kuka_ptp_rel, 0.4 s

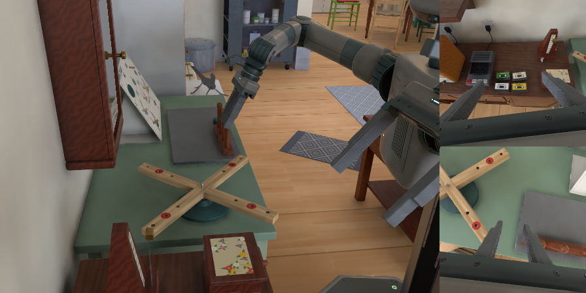R joints 103 59 -97 127 -104 74 56, 581 -263 171, 42 11 -90, 25 -97 0, 46. L joints 62 111 -14 139 100 -87 -124, 360 499 408, 65 20 -73, 31 -95 2, 128. Torso joints 580. Base. Camera 555 1034 743, 3 -89 -46, -100 -4 1

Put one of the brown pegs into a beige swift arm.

R: PTP_REL {A1 -0.10, A2 4.99, A3 -0.09, A4 0.12, A5 -1.74, A6 3.66, A7 5.37}
R: GRIP(42.8)
L: PTP_REL {A1 -0.07, A2 -0.04, A3 0.01, A4 -0.07, A5 -0.04, A6 -0.01, A7 -0.03}
